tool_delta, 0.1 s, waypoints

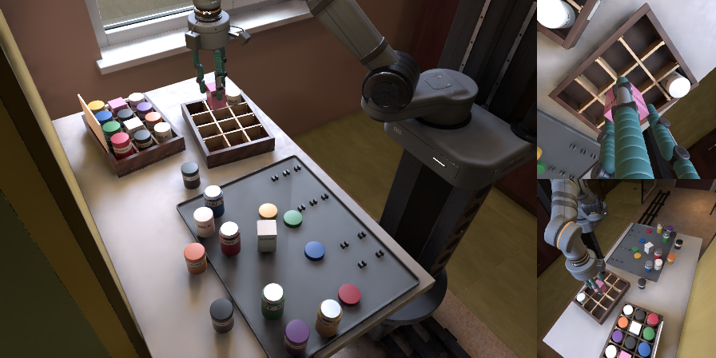R -135 626 952, 0 100 0, -44 0 90, 50. Camera 779, 1 72 70, 100 -2 0

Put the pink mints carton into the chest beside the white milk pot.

R480565511500500498497
